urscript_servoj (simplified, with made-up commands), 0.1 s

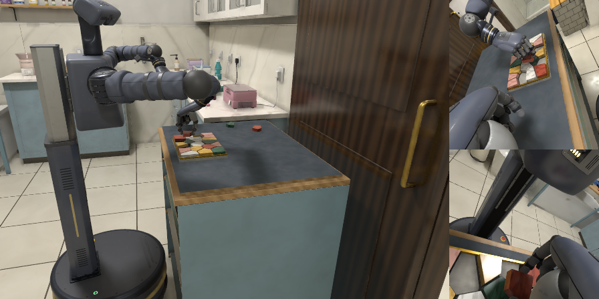R joints 98 46 -105 110 131 -78 -92, 370 -140 919, -1 1 -100, -84 54 1, 22, tips 15 19 124, 15 67 125, 7 45 62, -10 41 57, -22 40 52. L joints 115 71 -101 132 116 -59 -19, 360 165 1024, 0 0 -100, -22 97 0, 40, tips 15 -9 125, 15 -85 126, 7 -44 74, -10 -41 66, -21 -39 60. Torso joints 640. Base. Camera -26 -1372 1334, 40 84 -36, 91 -42 1
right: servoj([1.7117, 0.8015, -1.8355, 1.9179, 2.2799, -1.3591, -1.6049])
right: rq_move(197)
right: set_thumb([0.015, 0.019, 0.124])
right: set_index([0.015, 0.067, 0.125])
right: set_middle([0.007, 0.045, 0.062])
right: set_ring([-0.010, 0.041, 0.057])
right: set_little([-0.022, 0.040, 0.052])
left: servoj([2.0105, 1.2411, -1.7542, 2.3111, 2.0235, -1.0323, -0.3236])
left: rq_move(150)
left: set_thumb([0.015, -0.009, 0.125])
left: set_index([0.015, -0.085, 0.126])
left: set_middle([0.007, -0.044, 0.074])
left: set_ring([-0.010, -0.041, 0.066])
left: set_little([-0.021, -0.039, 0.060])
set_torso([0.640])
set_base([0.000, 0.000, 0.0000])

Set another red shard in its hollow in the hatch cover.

right: servoj([1.6916, 0.7691, -1.8570, 1.9746, 2.2568, -1.3419, -1.6364])
right: rq_move(238)
right: set_thumb([0.016, 0.031, 0.122])
right: set_index([0.016, 0.056, 0.123])
right: set_ring([-0.011, 0.042, 0.057])
right: set_little([-0.022, 0.041, 0.051])
left: rq_move(149)
left: set_ring([-0.010, -0.041, 0.065])
set_base([0.000, 0.000, -0.0001])
